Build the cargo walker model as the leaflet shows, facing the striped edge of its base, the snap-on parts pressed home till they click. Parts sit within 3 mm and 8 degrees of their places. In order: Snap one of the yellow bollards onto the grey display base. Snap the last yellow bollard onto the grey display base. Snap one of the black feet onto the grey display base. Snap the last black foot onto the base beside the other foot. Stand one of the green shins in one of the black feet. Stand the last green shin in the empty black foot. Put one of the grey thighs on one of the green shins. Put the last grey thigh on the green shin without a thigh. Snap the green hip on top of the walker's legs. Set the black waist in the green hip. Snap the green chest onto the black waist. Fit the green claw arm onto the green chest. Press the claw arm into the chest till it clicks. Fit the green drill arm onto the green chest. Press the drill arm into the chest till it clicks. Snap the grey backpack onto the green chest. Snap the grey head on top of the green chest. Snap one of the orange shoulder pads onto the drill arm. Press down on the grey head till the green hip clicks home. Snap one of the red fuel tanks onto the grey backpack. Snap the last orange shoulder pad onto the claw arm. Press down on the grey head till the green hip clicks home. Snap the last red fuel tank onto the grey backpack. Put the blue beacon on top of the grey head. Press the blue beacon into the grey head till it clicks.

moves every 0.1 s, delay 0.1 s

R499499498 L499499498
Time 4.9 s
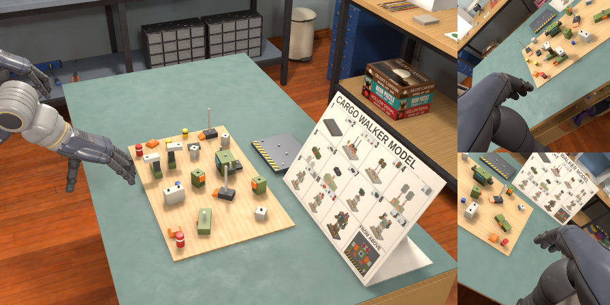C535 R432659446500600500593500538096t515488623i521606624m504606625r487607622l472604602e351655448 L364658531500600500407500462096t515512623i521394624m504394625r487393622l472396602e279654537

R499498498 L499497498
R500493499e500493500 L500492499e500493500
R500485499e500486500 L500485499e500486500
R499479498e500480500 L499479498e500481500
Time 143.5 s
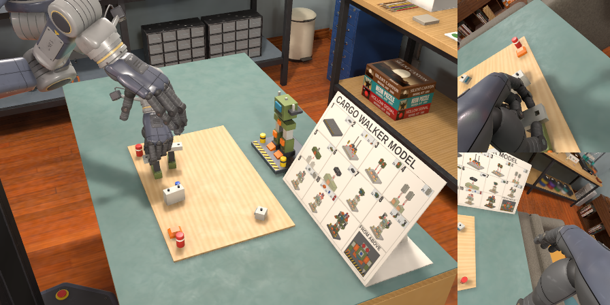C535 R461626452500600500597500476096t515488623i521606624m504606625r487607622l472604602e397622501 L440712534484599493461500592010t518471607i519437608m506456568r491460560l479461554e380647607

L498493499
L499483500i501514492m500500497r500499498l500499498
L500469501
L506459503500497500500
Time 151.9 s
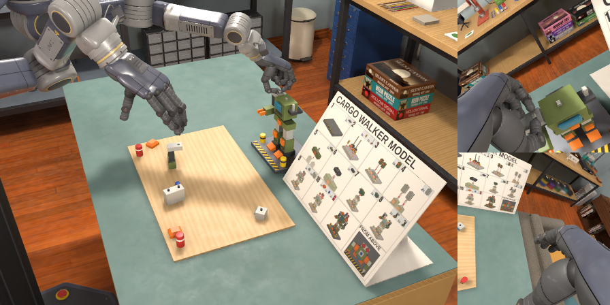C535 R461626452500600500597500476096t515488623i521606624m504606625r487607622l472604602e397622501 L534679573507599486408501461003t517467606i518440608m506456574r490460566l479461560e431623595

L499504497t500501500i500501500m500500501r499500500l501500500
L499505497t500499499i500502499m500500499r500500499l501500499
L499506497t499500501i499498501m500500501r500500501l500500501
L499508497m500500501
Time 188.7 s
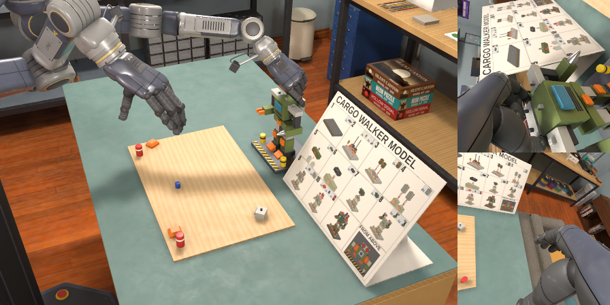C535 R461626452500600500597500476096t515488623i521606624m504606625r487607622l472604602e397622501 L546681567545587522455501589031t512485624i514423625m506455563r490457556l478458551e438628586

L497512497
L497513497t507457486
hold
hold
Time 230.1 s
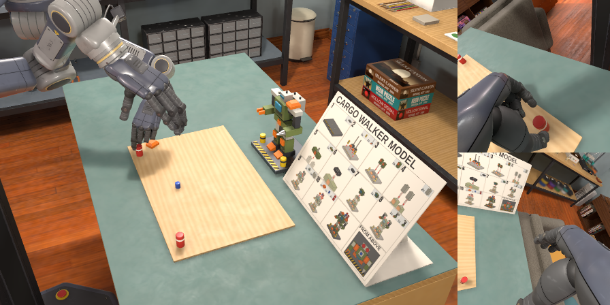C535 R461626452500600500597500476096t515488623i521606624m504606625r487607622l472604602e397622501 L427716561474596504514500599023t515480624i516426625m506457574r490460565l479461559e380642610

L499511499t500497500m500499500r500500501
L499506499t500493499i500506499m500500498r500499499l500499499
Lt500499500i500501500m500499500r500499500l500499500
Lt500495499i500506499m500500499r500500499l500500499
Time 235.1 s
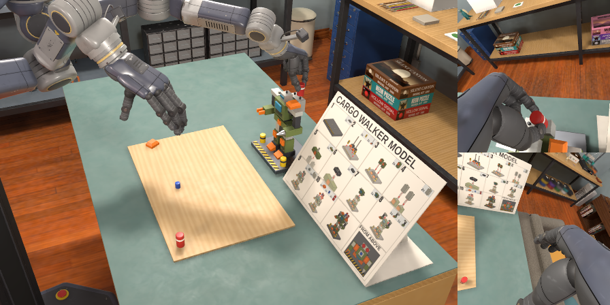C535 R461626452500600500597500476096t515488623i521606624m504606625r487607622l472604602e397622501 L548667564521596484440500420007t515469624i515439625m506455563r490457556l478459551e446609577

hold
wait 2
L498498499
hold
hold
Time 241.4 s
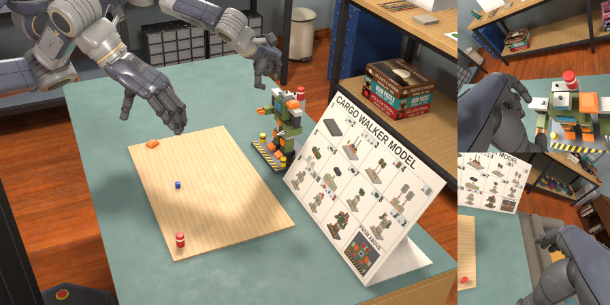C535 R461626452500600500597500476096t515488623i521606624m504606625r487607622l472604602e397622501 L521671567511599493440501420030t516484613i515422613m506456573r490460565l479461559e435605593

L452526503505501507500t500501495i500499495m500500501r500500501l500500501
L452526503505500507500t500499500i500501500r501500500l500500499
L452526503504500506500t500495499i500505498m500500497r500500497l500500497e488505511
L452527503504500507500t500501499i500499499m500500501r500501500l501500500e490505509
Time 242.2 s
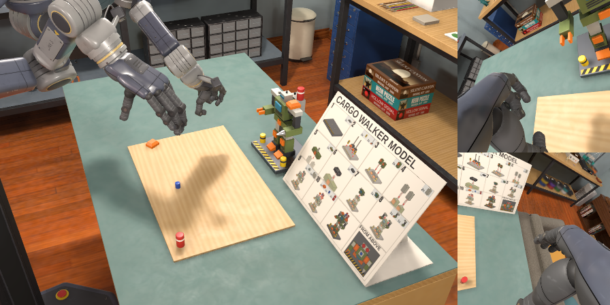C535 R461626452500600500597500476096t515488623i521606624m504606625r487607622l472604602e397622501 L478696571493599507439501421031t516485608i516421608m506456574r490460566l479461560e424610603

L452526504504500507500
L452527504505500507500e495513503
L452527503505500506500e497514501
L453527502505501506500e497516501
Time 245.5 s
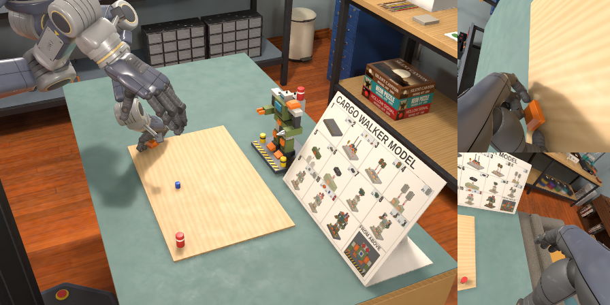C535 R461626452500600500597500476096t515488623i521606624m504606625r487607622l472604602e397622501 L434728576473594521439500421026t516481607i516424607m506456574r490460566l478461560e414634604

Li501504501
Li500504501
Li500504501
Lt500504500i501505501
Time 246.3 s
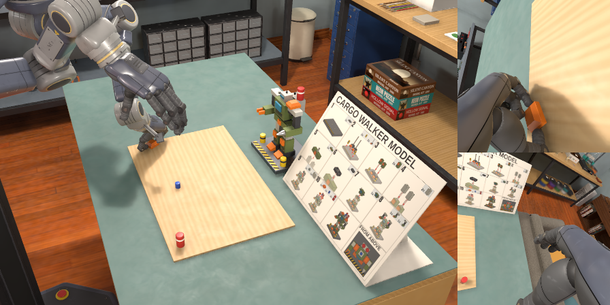C535 R461626452500600500597500476096t515488623i521606624m504606625r487607622l472604602e397622501 L434728576474594521439501421022t516481607i517433607m506456574r490460566l478461560e414634604

Li500505500
Li500505500
Lt500497499i500501499
Lt501493499i501504499m500500498r500500498l501500498
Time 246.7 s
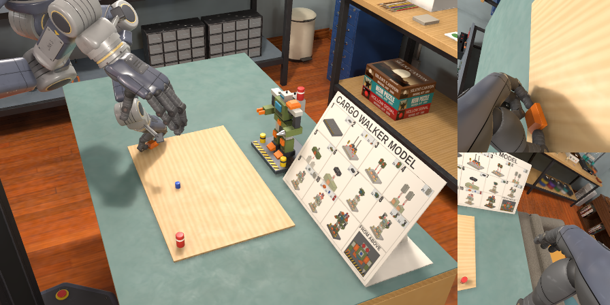C535 R461626452500600500597500476096t515488623i521606624m504606625r487607622l472604602e397622501 L434728576473594521439501421020t516481607i518435607m506456574r490460566l478461560e414634604

Lt500490498i501507497m500500497r500500497
Li501509497m500500497r500500497l501500497
Lm500500497r500500497
Lm500500497r500500497l501500497
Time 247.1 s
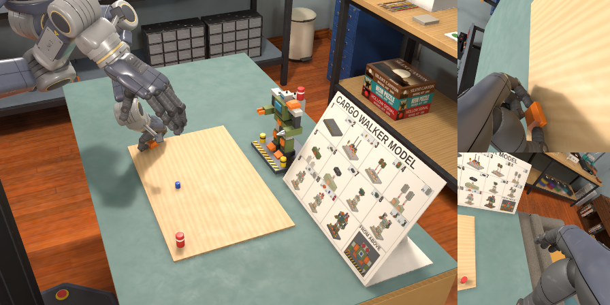C535 R461626452500600500597500476096t515488623i521606624m504606625r487607622l472604602e397622501 L434728575473594521439500421018t516478607i517433608m506456571r490460563l479461557e414634604

Li502510496m500500497r500500497
L499501500
L499497500m500500497r500500497l500500498
L501491500
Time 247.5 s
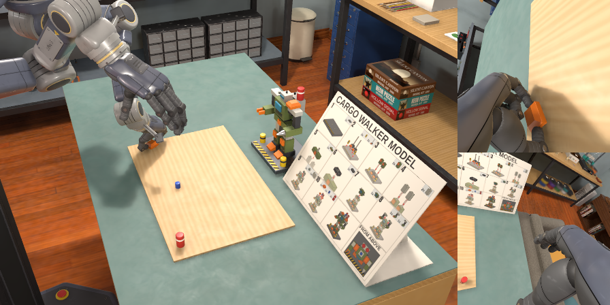C535 R461626452500600500597500476096t515488623i521606624m504606625r487607622l472604602e397622501 L434727575473594521439500421018t517478607i518433608m506456568r490460560l479461554e414634604

L507485499500501500500t500495497i501509496m500500497r500499497l500500498
L514481498500502500500t500498498i501506498m500500497l500499498
L525478499501504500500t500500498i501505498
L537476499501506500500t499500498i501506497m500499498r499498499e514480498
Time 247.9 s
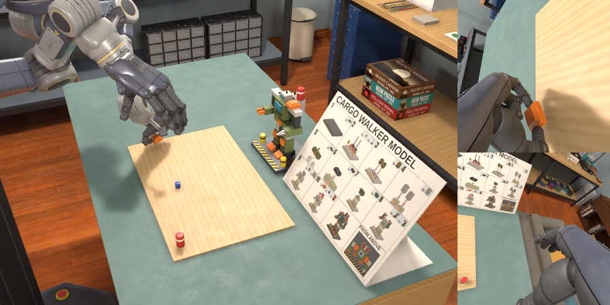C535 R461626452500600500597500476096t515488623i521606624m504606625r487607622l472604602e397622501 L441719575474594522436500423018t517478607i518433608m506456564r490460557l479460552e416629605

L544474499500506500500l500499500e516478496
L547473499500507500500i500505498m500499500e516477495
L547473499500507499500e514479495
L547473498500507499500e513482494
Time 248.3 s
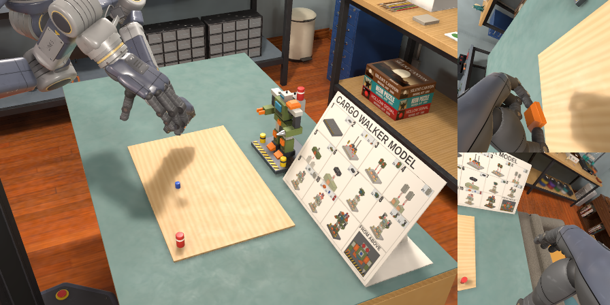C535 R461626452500600500597500476096t515488623i521606624m504606625r487607622l472604602e397622501 L462708575476594525428500430019t516479606i517434607m506455563r490458557l478459552e423619603

L547472498500507500500e514481492
L547472499500507500500e513481492
L547472499500508499500e513484490
L547472498500508499500e513488489
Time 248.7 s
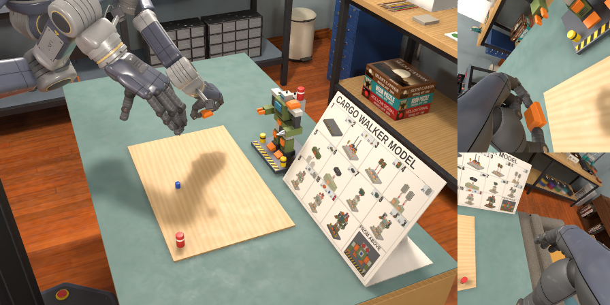C535 R461626452500600500597500476096t515488623i521606624m504606625r487607622l472604602e397622501 L484696575479594527421500439019t516479606i517434607m506455563r490458557l478459552e429611599

L547472499500507499500e513488488
L547473499500507499500t500497499r500499500e514489486
L547472499500507499500i501506498r500499499e515491484
L547472499500507499500t499496499i501507498l500499499e514494484
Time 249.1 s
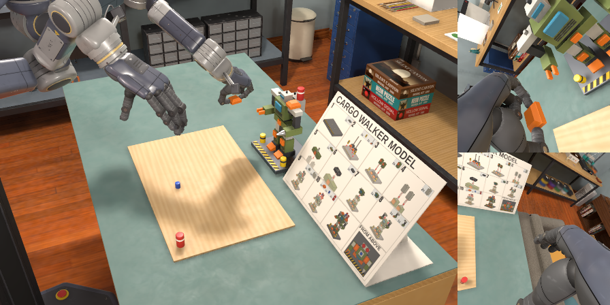C535 R461626452500600500597500476096t515488623i521606624m504606625r487607622l472604602e397622501 L506684575482594529415500448019t517478607i517434608m506455563r490457557l478459552e435606593

L547471499500507499500t499495498i501508496e516496481
L545473498500507499500t500494498i502510496e518499478
L540479498500507499500t500494497i502511495m500500499e515500479
L534486499500506499500e514502479
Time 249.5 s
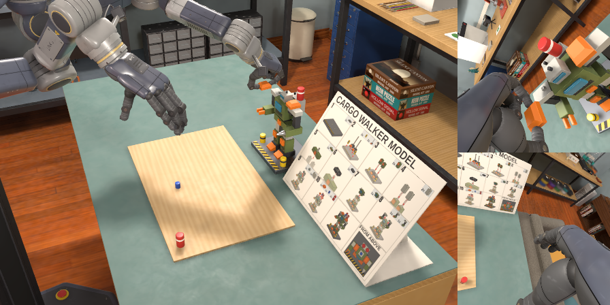C535 R461626452500600500597500476096t515488623i521606624m504606625r487607622l472604602e397622501 L527673574485594531410500457018t517477607i517433608m506455563r490457556l478458551e442605584

L522499500t499494497i502510495
L510511500501502499500
L502514500
L499509499t499497498i501508497
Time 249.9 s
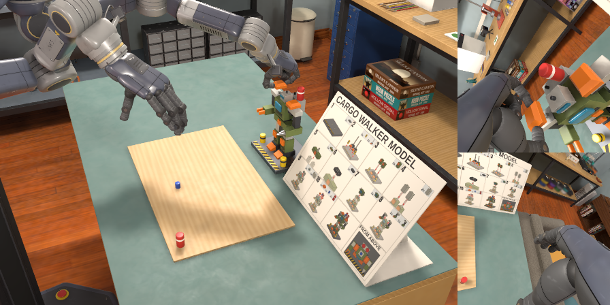C535 R461626452500600500597500476096t515488623i521606624m504606625r487607622l472604602e397622501 L534675575487594532408500461018t517477607i518433608m506455562r490457556l478458551e445608579

L498504499t499500499i501505498
Li501506497m500500501
hold
Li500506498l501501501
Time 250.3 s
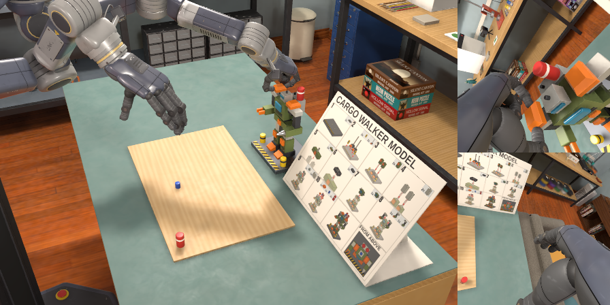C535 R461626452500600500597500476096t515488623i521606624m504606625r487607622l472604602e397622501 L534677574487594532408501461019t516479607i518434607m506455563r490457556l478458551e445609579

hold
L499500500500498499500
L499502501500497499500
L499503501
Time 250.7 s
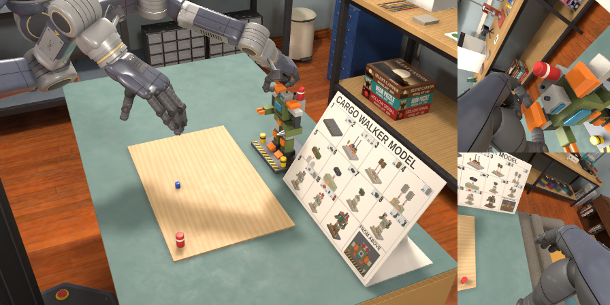C535 R461626452500600500597500476096t515488623i521606624m504606625r487607622l472604602e397622501 L534677575487594531409501459019t516479607i517434608m506455563r490457556l478459551e446609579

L498502500
L498502499
L498502499
L498502499
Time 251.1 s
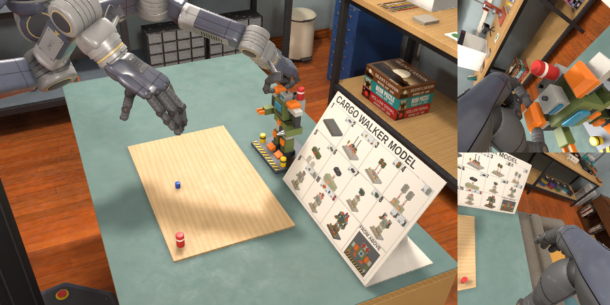C535 R461626452500600500597500476096t515488623i521606624m504606625r487607622l472604602e397622501 L534679575487594531409502458019t516479607i517434608m506455563r490457556l478459551e446610578

L498503499t499498499
Lt499497498i501506497
Lt500496498i501507497l500499500
Lt501495498i502508497
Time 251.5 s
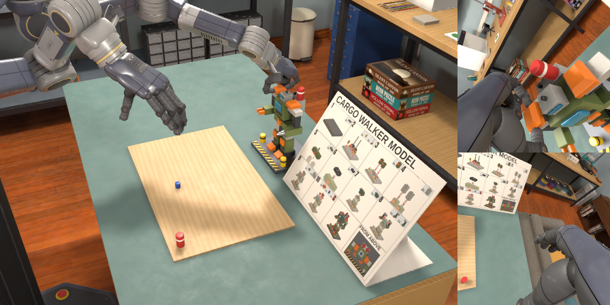C535 R461626452500600500597500476096t515488623i521606624m504606625r487607622l472604602e397622501 L534679575487594531409502458019t516478607i517433607m506455563r490457556l478459551e446610578

Lt500496498m500500499
Lt499498498i501507497
L498502499t499495498i501510496m501500500
L499505499t500494497i502511495m500500501
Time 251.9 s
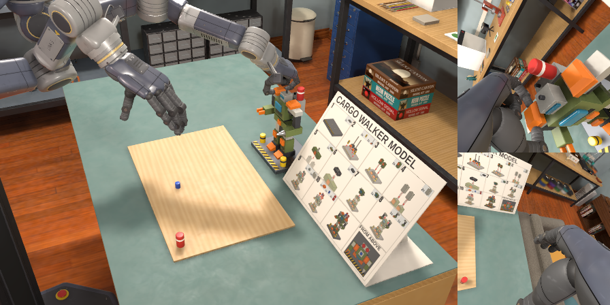C535 R461626452500600500597500476096t515488623i521606624m504606625r487607622l472604602e397622501 L534680575487594531409502458019t516478607i517433608m507455563r490457556l478458551e446611578

L499506498t500492497i502512495
L499507498t501490496i502514493
Lt501488495i502517492m500500499
Lt502486495i503519491
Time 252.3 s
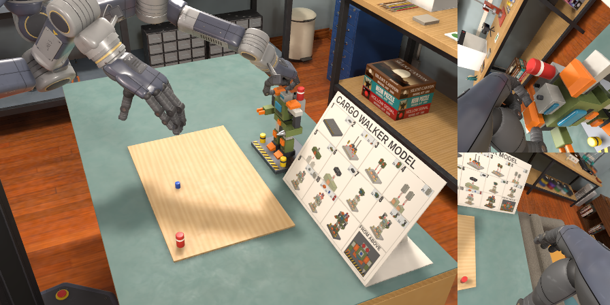C535 R461626452500600500597500476096t515488623i521606624m504606625r487607622l472604602e397622501 L534680575488594532409502458018t515477607i517433607m506455563r490457556l478458551e446612578

Lt502484494i504520490
Lt503481492i505522488
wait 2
L499507499500499500500i504521489
L499508498500498500500
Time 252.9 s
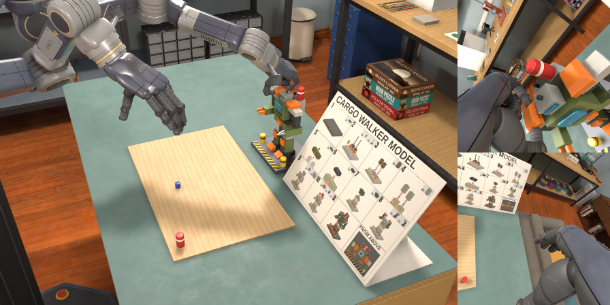C535 R461626452500600500597500476096t515488623i521606624m504606625r487607622l472604602e397622501 L534680575488594532409502458018t515477607i517433607m507455562r490457556l478458551e446612577

L499510498500497501500i504522489
hold
L500510497
L498510497
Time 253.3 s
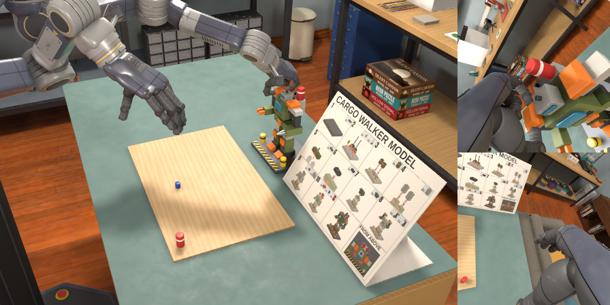C535 R461626452500600500597500476096t515488623i521606624m504606625r487607622l472604602e397622501 L535681575487594532411503455018t513476606i519432608m507455562r490457556l478458551e447612576

L497510497
hold
L498511497
hold
hold
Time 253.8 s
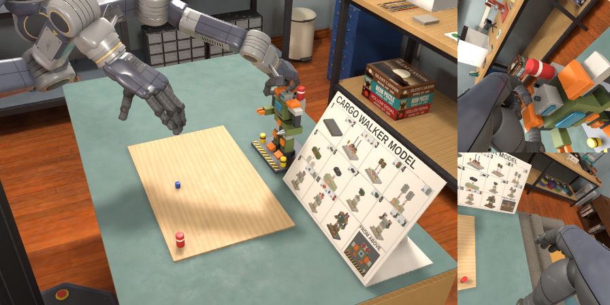C535 R461626452500600500597500476096t515488623i521606624m504606625r487607622l472604602e397622501 L535681575487594532411503455018t513476606i519432608m507455562r490457556l478458551e447613576

hold
L498510495
hold
L499511495
hold
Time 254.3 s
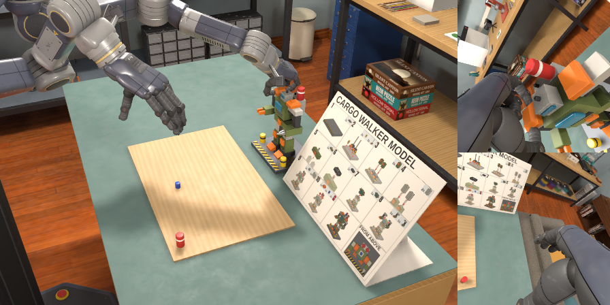C535 R461626452500600500597500476096t515488623i521606624m504606625r487607622l472604602e397622501 L535681575487594532411503455018t513476606i519432608m507455562r490457556l478458551e447613576

L498510495
hold
hold
L497506496t504486496i502517492
L497502497500500500500t501495499i500506498
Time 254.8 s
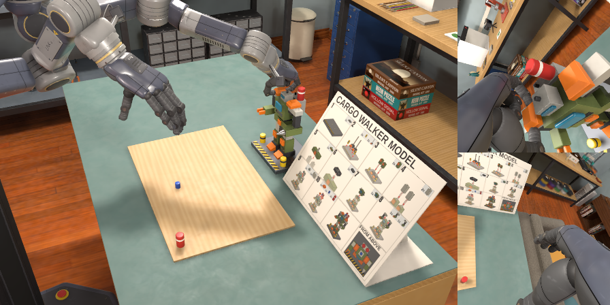C535 R461626452500600500597500476096t515488623i521606624m504606625r487607622l472604602e397622501 L535681575487594532411503455018t513476606i518432608m507455562r490457556l478458551e447612576

Lt500501500i500499500
L498501498t499502500i500498500
L497496498t500505500i501497500
L497488499t499505500i500496500
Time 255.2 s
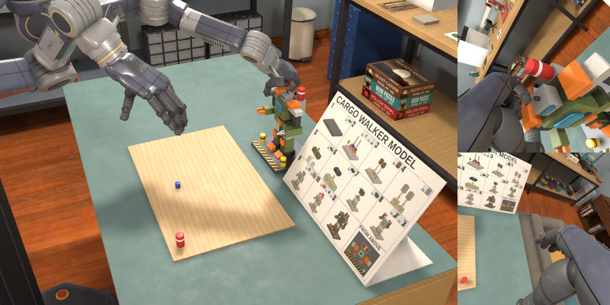C535 R461626452500600500597500476096t515488623i521606624m504606625r487607622l472604602e397622501 L535681574487594532411503455020t512478607i518431608m507455562r490457556l478458551e447612576

L498474500t501506501i499493500m500501505r500502503l500502503
L498463499t503502500i498494500m500501506r500502506l500501503
L498468499t504501500m500500506r500501504l500501504e500482499
L498479499m500500506r500500502e502488497
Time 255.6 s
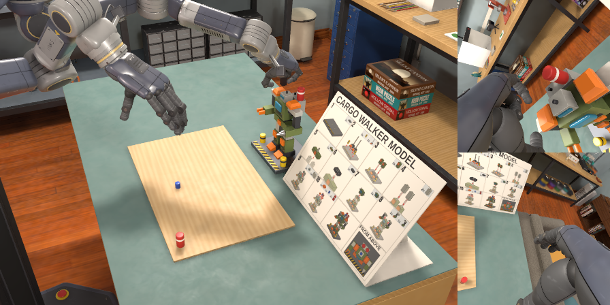C535 R461626452500600500597500476096t515488623i521606624m504606625r487607622l472604602e397622501 L534669574487594532411503455028t514483607i517424608m507456567r490459560l478459554e446605578

L499489499m500500505r500500502l501502504
Lm500501504
Lr500500502l501501503
Lm500500501r500500502
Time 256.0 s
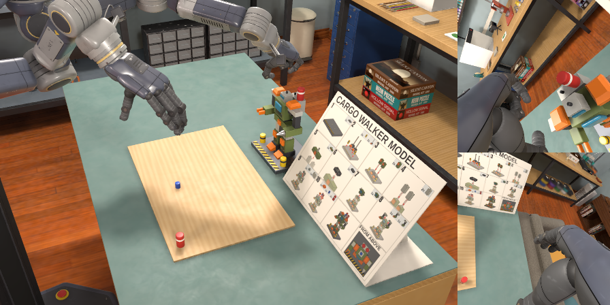C535 R461626452500600500597500476096t515488623i521606624m504606625r487607622l472604602e397622501 L535666574487594532411503455028t515483607i517423608m507457573r490459563l478461558e446604578

Lr500500502
Lr500500502
hold
Lr500501501
Lt501500501i499499502
Lt502504508i498493510
Lt502513515i498483516
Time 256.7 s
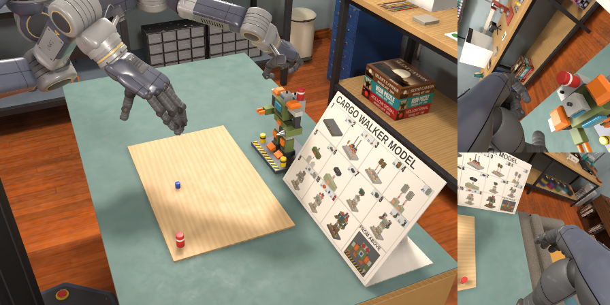C535 R461626452500600500597500476096t515488623i521606624m504606625r487607622l472604602e397622501 L535666574487594532411503455031t516484609i515421612m507456574r490460566l479461559e446604578

Lt498523515i499478513
Lt498523508i501483506
Lt499515502i501492501
Lt500506499i501495499
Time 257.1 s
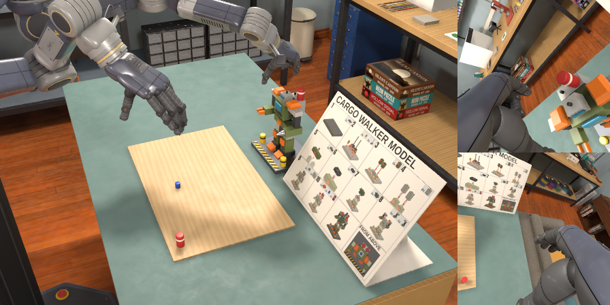C535 R461626452500600500597500476096t515488623i521606624m504606625r487607622l472604602e397622501 L534666574487594532411503455068t515509624i515397625m507456574r490460566l479461559e446604578

Lt499503499
hold
Lt500491501i500505501
L499499497498499499500
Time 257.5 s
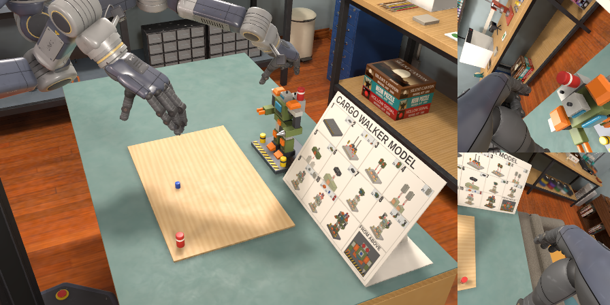C535 R461626452500600500597500476096t515488623i521606624m504606625r487607622l472604602e397622501 L534666574487594532411503455068t515510623i515397625m507456574r490460566l479461559e446604578

L499499494495498498500t500490501i500505501
L500499488490497495500t500493500i500501499
L501498482486496493500t500494500
L502498480484496492500t500493500
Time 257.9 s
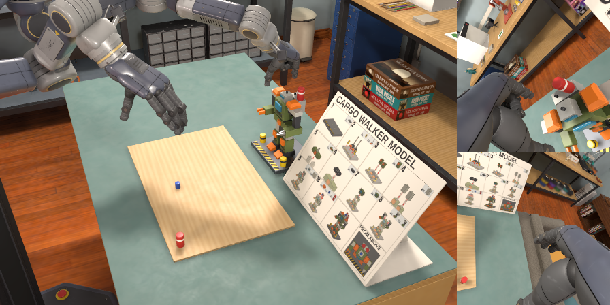C535 R461626452500600500597500476096t515488623i521606624m504606625r487607622l472604602e397622501 L536666569492598517413502451052t515498624i515407627m507456574r490460566l479461559e444605580

L502499482484496492500t500493500i500496498
L500499488489497494500t500494500
L499499493495498497500t500495500i500492498
L499499497t500495500i500491498
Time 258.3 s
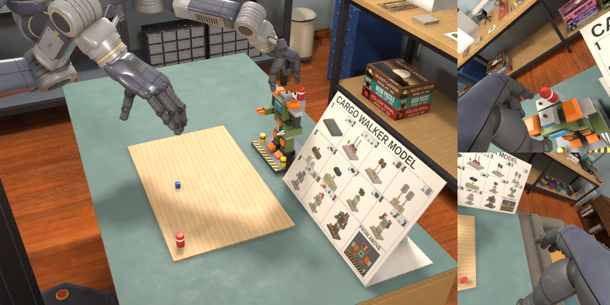C535 R461626452500600500597500476096t515488623i521606624m504606625r487607622l472604602e397622501 L537666563500600501416501446045t515491624i515406627m507456574r490460566l479461559e443607583

Lt500495500
hold
Lt500497500
Lt500497500
hold
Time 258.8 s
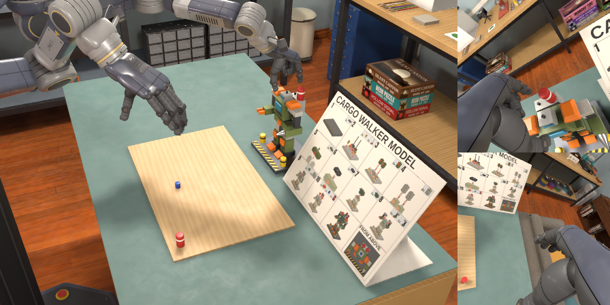C535 R461626452500600500597500476096t515488623i521606624m504606625r487607622l472604602e397622501 L537666563500600500416501446042t515484624i515398625m507456574r490460566l479461559e443607583

hold
L498498499t500498500
hold
L498499499
Lt500498500i500507502
Lt500503500i500501500
Lt500499500i500504500
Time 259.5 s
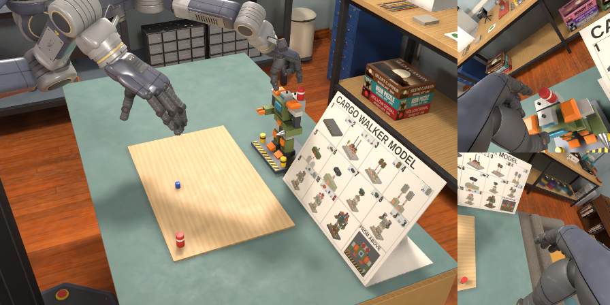C535 R461626452500600500597500476096t515488623i521606624m504606625r487607622l472604602e397622501 L537666563500600501416501446038t515483624i515402626m507456574r490460566l479461559e443607583

Li500500499
Lt500499500i500499499
Lt500499500
hold
Lt500499500i500492498
Lt500498500i500491498
